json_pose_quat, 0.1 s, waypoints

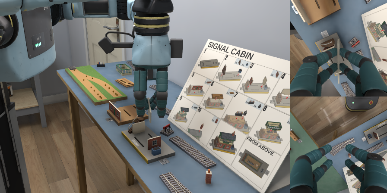R 442 -323 1092, 0 0 -100, 0 100 0, 27, tips 19 -22 131, 19 22 131, -19 22 131, -19 -22 131. L 428 -33 970, -1 1 -100, 100 9 -1, 0, tips 19 7 130, 19 -8 130, -19 -7 131, -19 7 131. Base. Camera 454 -816 1310, -4 92 -38, 100 5 -1
{"right": {"position": [0.442, -0.323, 1.092], "rotation": [0.001, 0.000, -1.000, 0.000], "gripper": 0.027, "thumb": [0.019, -0.022, 0.131], "index": [0.019, 0.022, 0.131], "middle": [-0.019, 0.022, 0.131], "ring": [-0.019, -0.022, 0.131]}, "left": {"position": [0.428, -0.033, 0.970], "rotation": [0.005, -0.674, -0.739, 0.001], "gripper": 0.000, "thumb": [0.019, 0.007, 0.130], "index": [0.019, -0.008, 0.130], "middle": [-0.019, -0.007, 0.131], "ring": [-0.019, 0.007, 0.131]}, "base": [0.000, 0.000, 0.000]}

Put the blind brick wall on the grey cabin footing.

{"right": {"position": [0.442, -0.322, 1.092], "thumb": [0.019, -0.022, 0.130]}, "left": {"position": [0.437, -0.054, 0.932], "rotation": [0.004, -0.533, -0.846, 0.000], "thumb": [0.019, -0.002, 0.127], "index": [0.019, 0.006, 0.124], "middle": [-0.019, 0.008, 0.123], "ring": [-0.019, -0.008, 0.123]}, "base": [0.000, 0.000, -0.001]}
